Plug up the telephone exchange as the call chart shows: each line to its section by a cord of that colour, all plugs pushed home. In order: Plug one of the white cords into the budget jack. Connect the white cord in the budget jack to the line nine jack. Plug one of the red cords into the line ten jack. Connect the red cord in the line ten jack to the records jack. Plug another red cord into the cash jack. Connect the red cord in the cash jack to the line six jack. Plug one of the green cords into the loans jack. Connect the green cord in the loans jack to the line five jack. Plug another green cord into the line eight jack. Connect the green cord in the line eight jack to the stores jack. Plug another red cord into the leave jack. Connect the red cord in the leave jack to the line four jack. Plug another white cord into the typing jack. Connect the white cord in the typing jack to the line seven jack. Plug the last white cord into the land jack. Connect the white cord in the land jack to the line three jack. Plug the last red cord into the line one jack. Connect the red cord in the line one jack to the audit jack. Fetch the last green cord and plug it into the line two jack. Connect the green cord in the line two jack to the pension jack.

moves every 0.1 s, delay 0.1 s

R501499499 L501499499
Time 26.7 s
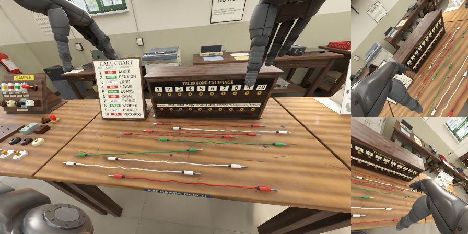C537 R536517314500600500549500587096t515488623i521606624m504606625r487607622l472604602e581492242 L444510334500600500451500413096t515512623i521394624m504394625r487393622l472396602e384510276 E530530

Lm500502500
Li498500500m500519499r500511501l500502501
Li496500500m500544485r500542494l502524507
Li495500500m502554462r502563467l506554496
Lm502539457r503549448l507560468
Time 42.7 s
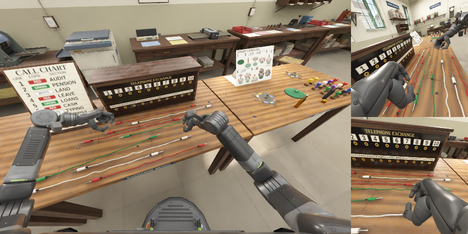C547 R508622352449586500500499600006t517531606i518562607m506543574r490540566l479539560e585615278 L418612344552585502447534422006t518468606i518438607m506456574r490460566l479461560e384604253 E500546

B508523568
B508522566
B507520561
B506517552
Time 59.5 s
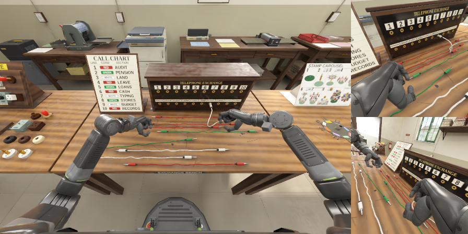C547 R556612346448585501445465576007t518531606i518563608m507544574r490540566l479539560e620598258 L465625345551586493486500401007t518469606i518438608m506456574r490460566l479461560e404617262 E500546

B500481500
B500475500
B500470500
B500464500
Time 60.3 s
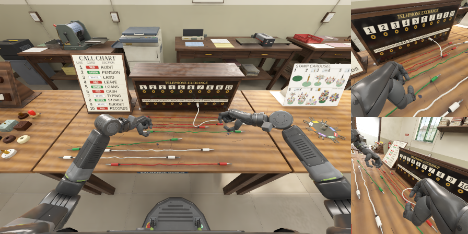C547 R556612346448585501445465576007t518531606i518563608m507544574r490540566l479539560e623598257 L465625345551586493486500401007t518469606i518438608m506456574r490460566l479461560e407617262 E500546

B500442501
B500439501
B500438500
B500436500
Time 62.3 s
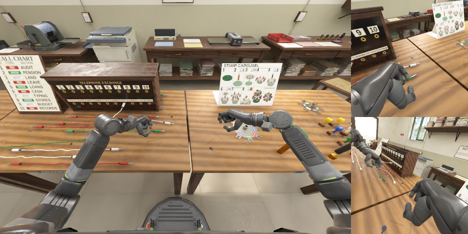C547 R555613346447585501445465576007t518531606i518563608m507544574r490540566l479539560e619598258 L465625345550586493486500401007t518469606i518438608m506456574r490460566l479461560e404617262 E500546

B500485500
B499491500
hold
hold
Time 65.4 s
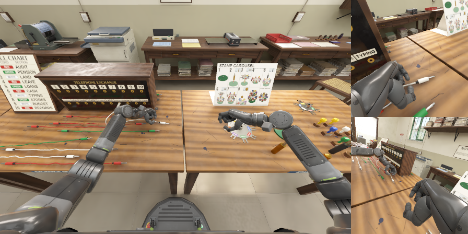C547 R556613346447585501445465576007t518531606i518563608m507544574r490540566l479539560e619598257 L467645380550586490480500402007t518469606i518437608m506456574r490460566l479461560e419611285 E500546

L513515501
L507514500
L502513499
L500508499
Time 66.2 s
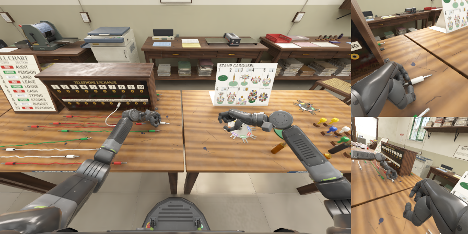C547 R556613346447585501445465576007t518531606i518563608m507544574r490540566l479539560e619598258 L471651381550586490480500402006t518468606i518438607m506456574r490460566l479461560e423612286 E500546

hold
Li500504501
Li501504501
Li501504501
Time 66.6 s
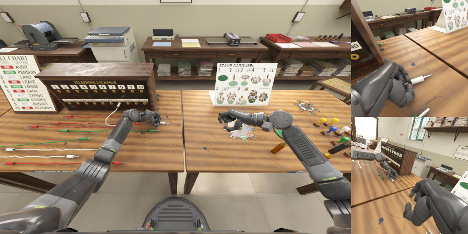C547 R556613346447585501445465576007t518531606i518563608m507544574r490540566l479539560e619598258 L471651381550586490480501402000t518464606i519442608m506457574r490460566l479461560e423612286 E500546

Lt500499500i501505500
Lt500498501i500499500
Lt500499500i500502499l500500499
Lt500496498i500506497m500500497r500500497l500500498
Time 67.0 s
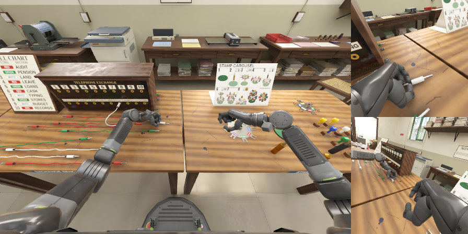C547 R556613346447585501445465576007t518531606i518563608m507544574r490540566l479539560e619598258 L471651381550586490480501402000t518463606i519444608m506456574r490460566l479461560e423612286 E500546

Lt500493496i501509495l501500497
Lm500500497r500500497
Li502508496m500500497r500500497l501500497
L499498498m500500497
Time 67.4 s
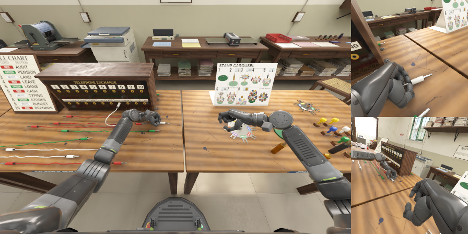C547 R556613346447585501445465576007t518531606i518563608m507544574r490540566l479539560e619598258 L471651381550586490480501402000t518463606i519446607m506456571r490460562l479461556e423612286 E500546

L499494499m500500497r500500497l500500498
L499488499i500507496m500500497r500500497l500500498
L499482500t501496498i499505498m500500497l500500498
L499477499t500497499i499504499m500500497r499499498l500499498
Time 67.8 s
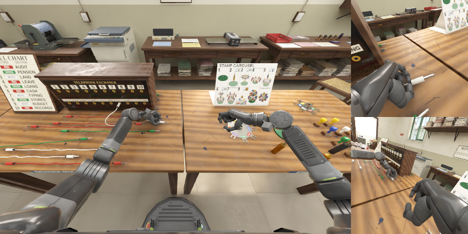C547 R556613346447585501445465576007t518531606i518563608m507544574r490540566l479539560e619598257 L471647380550586490480500402000t517463606i520446608m506456566r491460559l479461554e422612286 E500546

L499474500i500504498m500499498
L498482499t501496498l500499499
L498492499r500498499l500499499
hold
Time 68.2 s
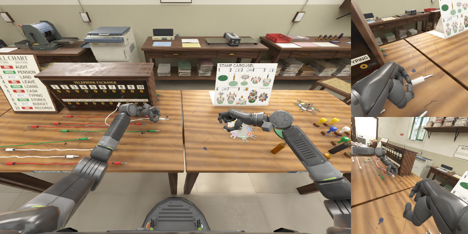C547 R556613346447585501445465576007t518531606i518563608m507544574r490540566l479539560e619598257 L470641380550586490480500402000t517463606i519447608m506455564r490459558l478459552e420611287 E500546

hold
R497499499 L497493490498494500500t501494497i501506497
R496499499 L493485480496488500500t501493497m500500499r500500499
R494498499 L489477468494481499500
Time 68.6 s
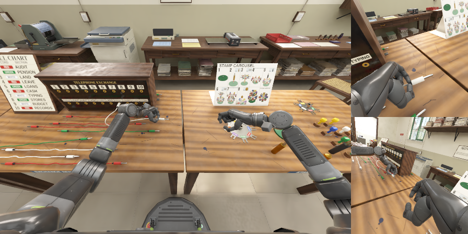C547 R555613346447585501445465576007t518531606i518563608m507544574r490540566l479539560e619599257 L469638376551586492488497401000t517463606i519447608m506455564r490457557l478459552e418613283 E500546

R493497498 L487472462493476499500t501492496i501507496
R492498499 L485469459491472499500t502491495i502509495
R492498499 L483468461490470499500t502489494i502510494r500499499
R491499500 L481471469490468499500t502488493i502511493m500499499l500499499
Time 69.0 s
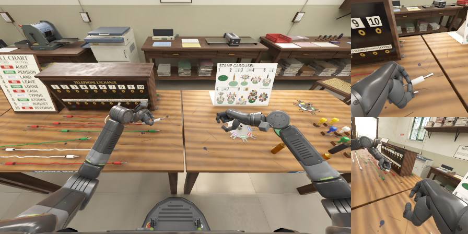C547 R552612346447585501445465576007t518531606i518563608m507544574r490540566l479539560e618599259 L464626361553585502526486404000t517463606i520447608m506455564r490457556l478459551e414618273 E500546

R490499500 L478474478489466499500t502486492i501512492
R488499500 L477478487488465499500
R488498500 L475480495489465499500i502512492
R487498499 L475483500489466499500t502486492
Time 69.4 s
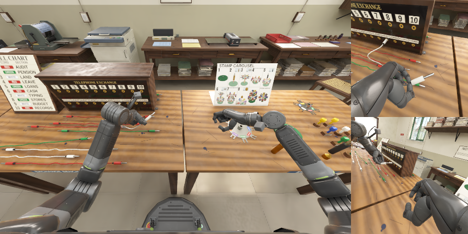C547 R548612346447585501445465576007t518531606i518563608m507544574r490540566l479539560e617600260 L454617355550585516568473431000t517463606i519448608m506454563r490457556l478458551e418618275 E500546

R488498499 L476484504489467499500e494479529
R490499499499501500500 L479486507490471499500e454454533
R491499500 L478488508491474500500e437437532
R491498500 L476490508491474500500e449434527
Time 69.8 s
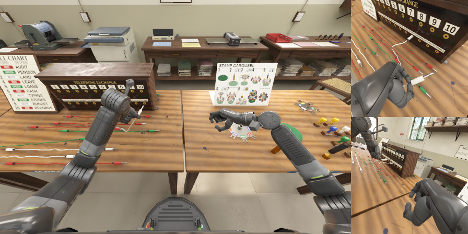C547 R544612346447585501445466576007t518531606i518563608m507544574r490540566l479539560e616601261 L445611358543587525589465470000t517463606i519448608m506454563r490457556l478458551e405603286 E500546

R492498499 L474489514490471499500e469438527
R493498499 L475489523491472499500e486445526
R493499499 L478491532493478499500e498456524
R494498500 L483494538496486499500e508467522
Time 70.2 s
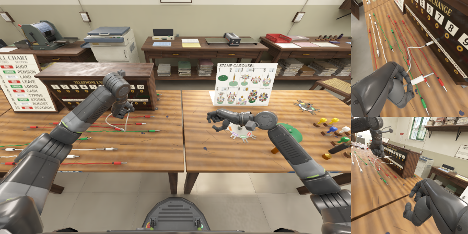C547 R541612346447585501445466576007t518531606i518563608m507544574r490540566l479539560e615602262 L435608367533590528593463509000t517463606i519448608m506454563r490457556l478458551e397580297 E500546

R495499499 L487498541e515479519
R495499499 L491500539e518486517
L494500530
R497499498 L497500520
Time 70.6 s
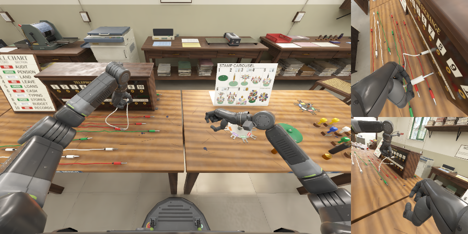C547 R539612346448585501445466576007t518531606i518563608m507544574r490540566l479539560e614602263 L430608382532590528592463515000t517463606i519448608m506454563r490457556l478458551e404573304 E500546

L499499509
L500499502t502488494i502510494
R500499499 Lt501492496i501507496
Lt501493497i501506497
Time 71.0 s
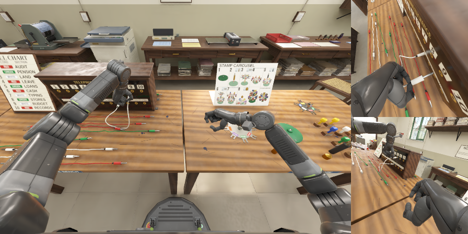C547 R539611346447585501445466576007t518531606i518563608m507544574r490540566l479539560e614602263 L430608385532590529592463514000t517463607i519447608m506454563r490457556l478458551e405572305 E500546

hold
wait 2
R500498499
hold
hold
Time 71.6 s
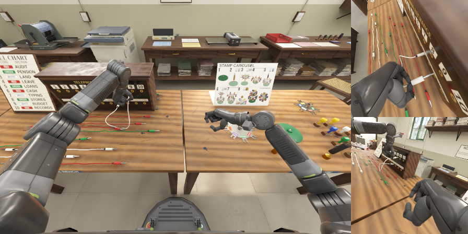C547 R539611346447585501445466576007t518531606i518563608m507544574r490540566l479539560e614602263 L430608385532590529592463514000t517463607i519447608m506454563r490457556l478458551e405572305 E500546

hold
L499498502495502500500
L499498506491505499500
L499497507490506498500
L499498505491506499500
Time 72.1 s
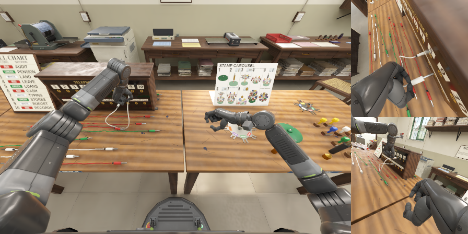C547 R539611346447585501445466576007t518531606i518563608m507544574r490540566l479539560e614602263 L430607386534592520592463513000t517463607i519447608m506454563r490457556l478458551e410569308 E500546

L499498502
hold
L500499499500500500500
hold
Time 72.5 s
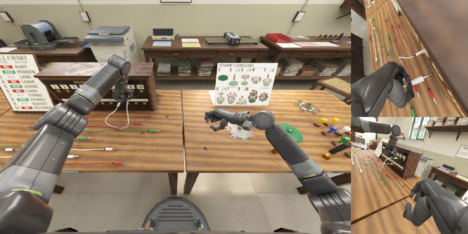C547 R539611346447585501445466576007t518531606i518563608m507544574r490540566l479539560e614602263 L430607387536593513592463511000t517463607i519447608m506454563r490457556l478458551e412567310 E500546

hold
L499499503
L498500507
L499499508
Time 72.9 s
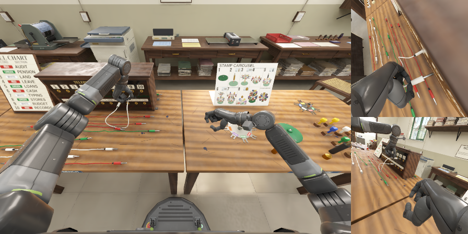C547 R539611346447585501445466576007t518531606i518563608m507544574r490540566l479539560e614602263 L430607388536593512592463512000t517463607i519447608m506454563r490457556l478458551e414566311 E500546

L500499507
L500499504
hold
hold
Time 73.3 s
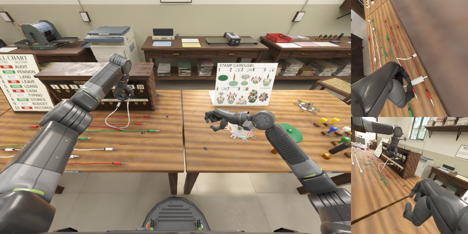C547 R539611346447585501445466576007t518531606i518563608m507544574r490540566l479539560e614602263 L430608391536593512592463512000t517463607i519447608m506454563r490457556l478458551e416565312 E500546

hold
L499498501501499499500
L500497503503498499500
L501497505504498500500
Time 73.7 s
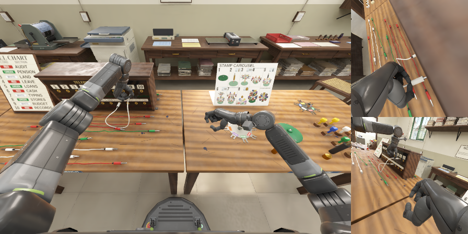C547 R539611346447585501445466576007t518531606i518563608m507544574r490540566l479539560e614602263 L430607392536592514592462512000t516463607i519447608m506454563r490457556l478458551e416565312 E500546

L501498507503499501500
L501499509t502491495i502508495
L501498511501500500500t502489494i502509494
L501498511t503488493i502510493
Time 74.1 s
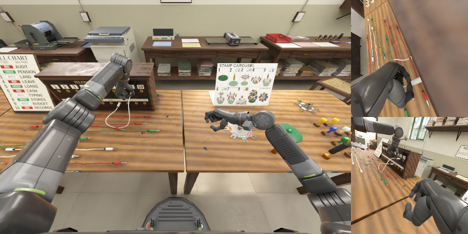C547 R539611346447585501445466576007t518531606i518563608m507544574r490540566l479539560e614602263 L430607395535592517592463512000t516463607i521447609m506454563r490457556l478458551e420564314 E500546

L501498512t503487492i501512492
L500498511t504486492i503513492
L501498509t504485491i503514491
L501498508
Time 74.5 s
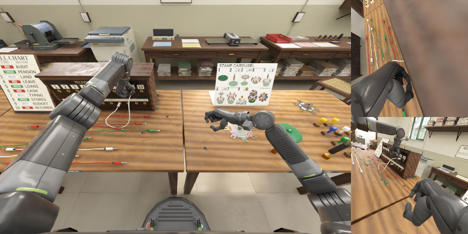C546 R539611346447585501445465576007t518531606i518563608m507544574r490540566l479539560e614602264 L430607398535592517592462513000t515462607i519447609m506454563r490457556l478458551e424561316 E500546

hold
hold
L500501504
L500502502
